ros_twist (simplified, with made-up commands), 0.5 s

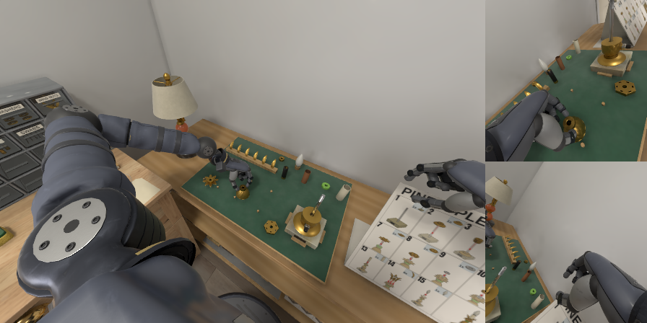R 508 -96 319, 35 36 -87, 61 61 50, 16, tips 15 25 124, 15 69 125, 6 43 75, -10 40 66, -21 39 60. L 431 309 62, -12 -23 -97, -89 46 0, 16, tips 15 -25 124, 15 -69 125, 7 -43 74, -10 -40 66, -21 -39 59. Base. Camera 113 51 613, 55 44 -71, 63 -78 0

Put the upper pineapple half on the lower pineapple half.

right_twist: {linear: {x: 0.000, y: 0.000, z: 0.000}, angular: {x: 0.00, y: 0.00, z: 0.00}}
right_gripper: {position: 0.017}
right_thumb: {thumb_x: 0.000, thumb_y: 0.000, thumb_z: 0.000}
right_index: {index_x: 0.000, index_y: 0.000, index_z: 0.000}
right_middle: {middle_x: 0.000, middle_y: 0.000, middle_z: 0.000}
right_ring: {ring_x: 0.000, ring_y: 0.000, ring_z: 0.000}
right_little: {little_x: 0.000, little_y: 0.000, little_z: 0.000}
left_twist: {linear: {x: 0.000, y: -0.001, z: -0.005}, angular: {x: 0.00, y: 0.00, z: 0.00}}
left_gripper: {position: 0.017}
left_thumb: {thumb_x: 0.000, thumb_y: -0.008, thumb_z: 0.000}
left_index: {index_x: 0.000, index_y: 0.006, index_z: 0.000}
left_middle: {middle_x: 0.000, middle_y: 0.000, middle_z: 0.000}
left_ring: {ring_x: 0.000, ring_y: 0.000, ring_z: 0.000}
left_little: {little_x: 0.000, little_y: 0.000, little_z: 0.000}
cmd_vel: {linear: {x: 0.000, y: 0.000}, angular: {z: 0.000}}
